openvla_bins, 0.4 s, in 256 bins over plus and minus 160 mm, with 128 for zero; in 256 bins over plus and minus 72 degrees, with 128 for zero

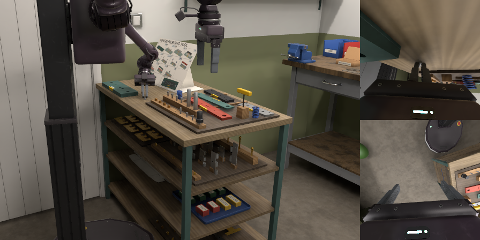R 82 -168 1113, -1 95 33, -28 -32 91, 110. L -190 -133 1981, 6 90 -44, 100 -2 9, 7. Base. Camera 1361, 1 -95 -33

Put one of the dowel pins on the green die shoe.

128 128 128 128 128 128 255 128 110 122 128 128 128 0 128 128 128
